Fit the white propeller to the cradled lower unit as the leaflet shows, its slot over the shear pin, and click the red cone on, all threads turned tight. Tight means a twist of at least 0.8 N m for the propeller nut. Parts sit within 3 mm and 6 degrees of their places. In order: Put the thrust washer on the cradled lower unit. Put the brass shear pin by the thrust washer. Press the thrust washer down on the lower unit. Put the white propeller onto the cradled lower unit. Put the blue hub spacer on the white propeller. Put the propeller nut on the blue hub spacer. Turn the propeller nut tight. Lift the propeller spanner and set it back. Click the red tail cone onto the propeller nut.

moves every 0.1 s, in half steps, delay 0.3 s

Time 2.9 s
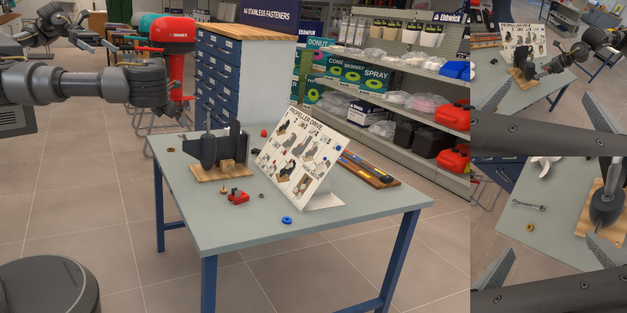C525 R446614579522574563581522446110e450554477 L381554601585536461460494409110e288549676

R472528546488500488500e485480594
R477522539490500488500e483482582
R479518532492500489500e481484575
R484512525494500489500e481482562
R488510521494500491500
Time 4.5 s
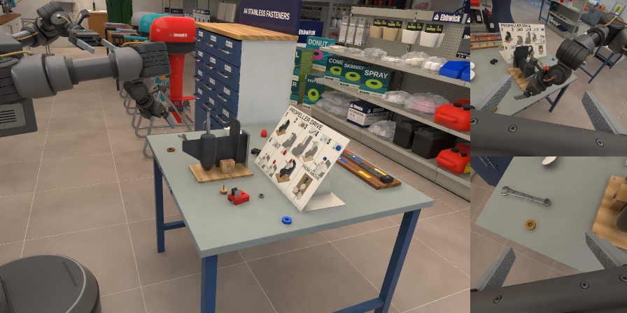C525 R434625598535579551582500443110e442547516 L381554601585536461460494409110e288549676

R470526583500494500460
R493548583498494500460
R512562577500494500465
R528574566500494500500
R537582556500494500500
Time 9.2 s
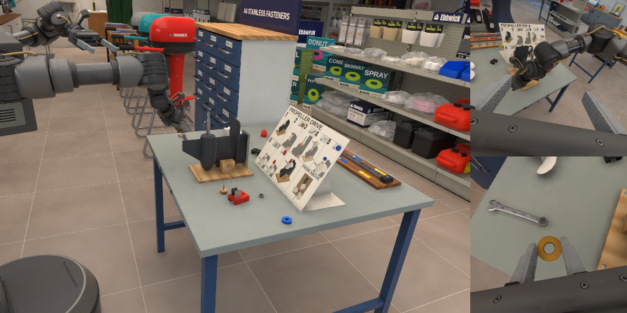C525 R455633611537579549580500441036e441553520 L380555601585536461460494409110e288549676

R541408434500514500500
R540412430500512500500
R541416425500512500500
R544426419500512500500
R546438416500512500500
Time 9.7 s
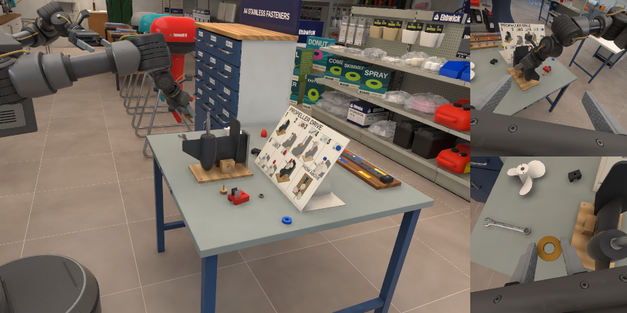C525 R465610595542579545574500432036e444538505 L380554601585536461460494409110e288549676

R546460420500510500500
R542480429500508500500
R531496450500506500500
R521502468e501500471
R510504486e500498488
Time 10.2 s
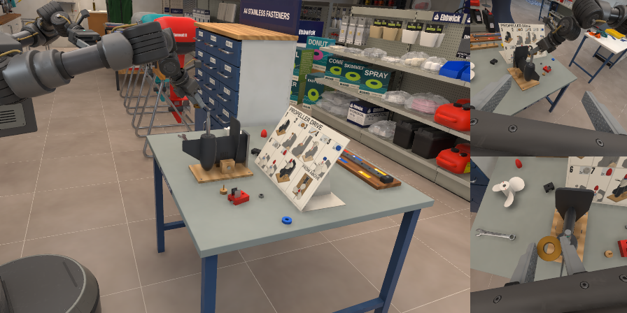C525 R476597576545579542567500426036e446532487 L380554601585536461460494409110e288549676

hold
hold
hold
hold
R509500506
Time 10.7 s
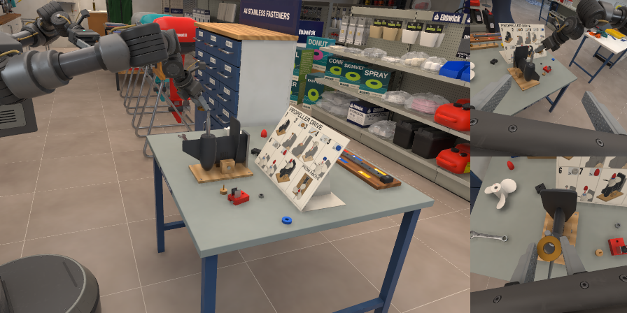C525 R478598571546579541566500425036e446532483 L380554601585536461460494409110e288549676

R517500515
R525502524
R527508528
R520520521
R510528510
R502534502
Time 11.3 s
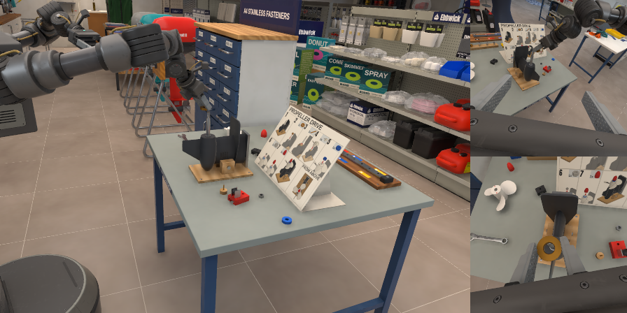C525 R482598575546579541566500425036e446533487 L380554601585536461460494409110e288549676

R500538500
R500542500
R500544500
R500550500
R500556500e505526505
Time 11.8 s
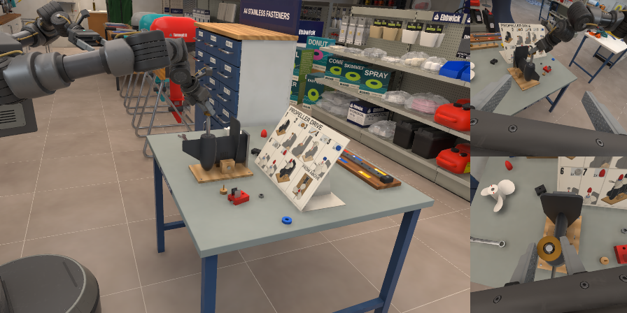C525 R484606577546579541566500425036e447539489 L380554601585536461460494409110e288549676

R500558500
R500552500
R500544500
R500536500
R500524502
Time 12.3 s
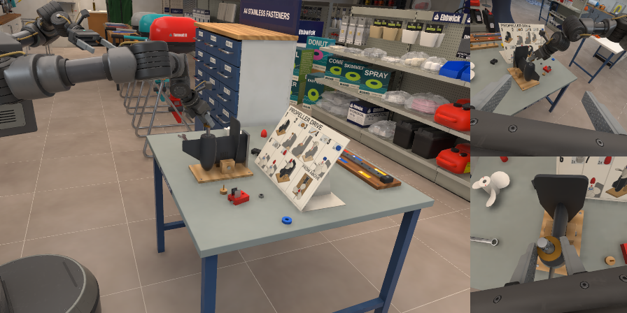C525 R484619577546579541566500425036e448545490 L380554601585536461460494409110e288549676

R500514502
hold
R500502502
hold
hold
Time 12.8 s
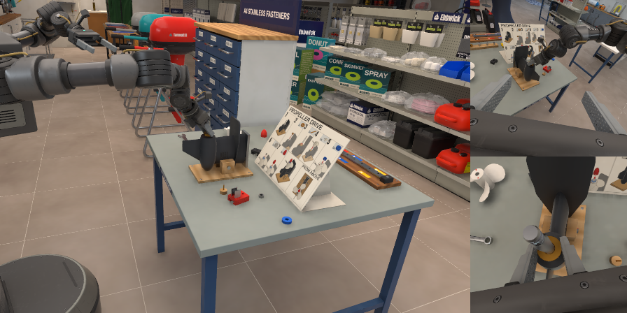C525 R484626577546579541566500425036e449549490 L380554601585536461460494409110e288549676

R500500500
hold
hold
hold
R500500500500500500516
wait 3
R498496498
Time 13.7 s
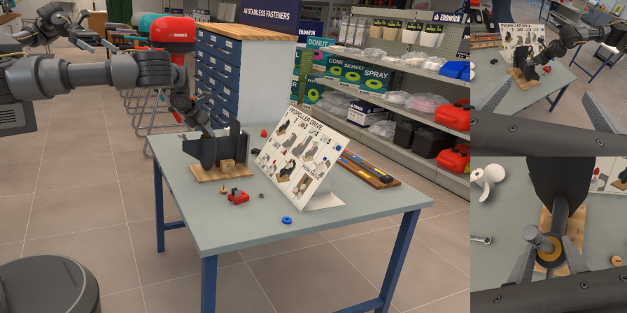C525 R484626577546579541566500425049e449549490 L380554601585536461460494409110e288549676

R493488493500502500500
R486478480500506498500
R478470457500514498500
R476474433500522498482
R482496414499530496500
R496524403501534494500
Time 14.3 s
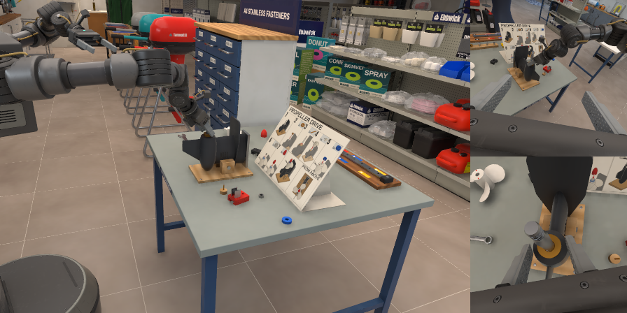C525 R482623574548578540564500423052e449547487 L380555601585536461460494409110e288549676

R513552402501538494500
R528570411501538494500e503532481
R539582422502538491500
R547586436502538489500
R553590446504538489500
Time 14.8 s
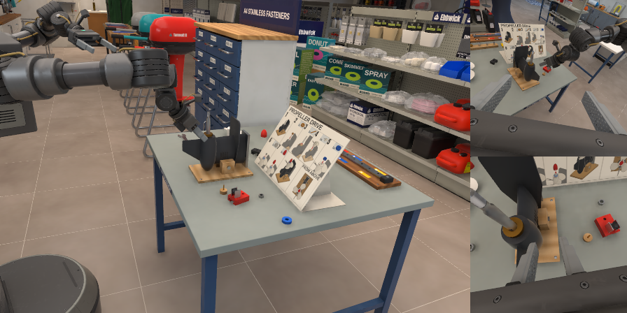C525 R481627553560576526542498409034e449550479 L380554601585536461460494409110e288549676

R558586459504534489500
R557582469504530489500
R549568481502522491500
R535548492503514493500
R520526498501508496500
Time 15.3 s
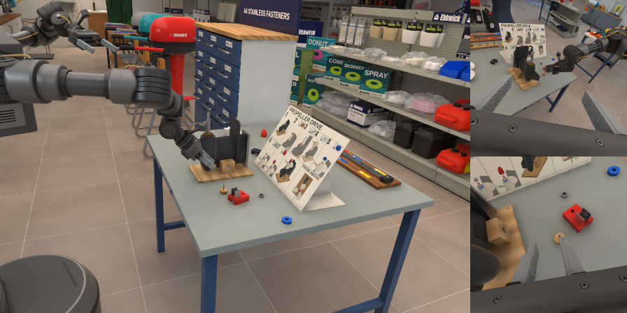C525 R492646540570571509514499401034e450561481 L380554601585536461460494409110e288549676

R508510501
hold
hold
R504504499
R508510501e501502504
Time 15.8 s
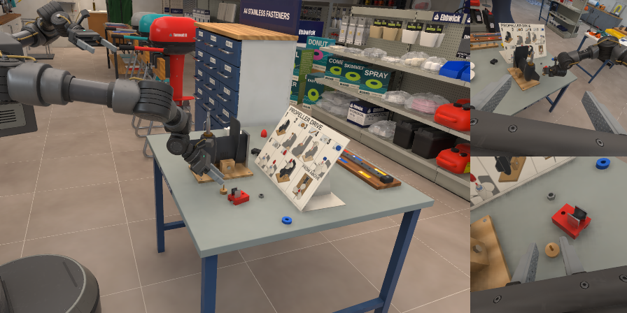C525 R500657537574567501502500400034e449570486 L380554601585536461460494409110e288549676

R512520500e499506508
R513522502500498500500e499506508
R508520501
R504514499
hold
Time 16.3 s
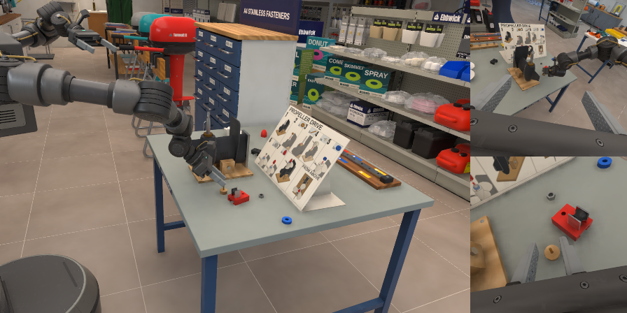C525 R502660537574567501502500400034e449570487 L380554601585536461460494409110e288549676

hold
hold
R500500500500500500466
hold
hold
hold
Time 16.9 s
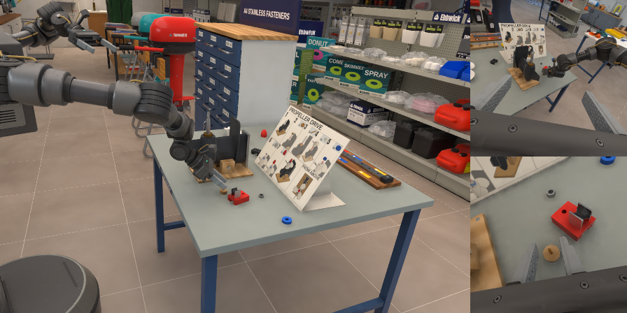C525 R503662537574567502503500400034e449572488 L380554601585536461460494409110e288549676

hold
hold
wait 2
R500488500
R498474500502502502500
R494456503513508502500
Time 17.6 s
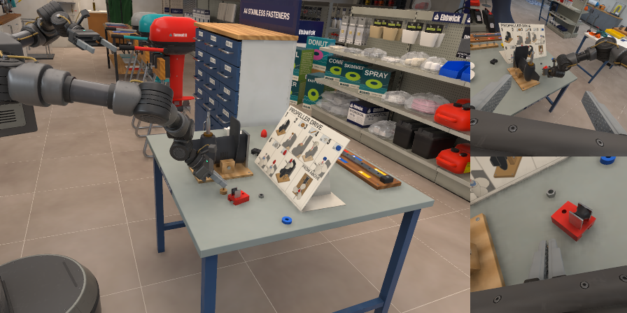C525 R503662537574567502503500400002e449572488 L380554601585536461460494409110e288549676

R491446508525518504500
R484444511544532506500
R478448514558544508500
R472456515569552512500
R471458518576556513500e497504464
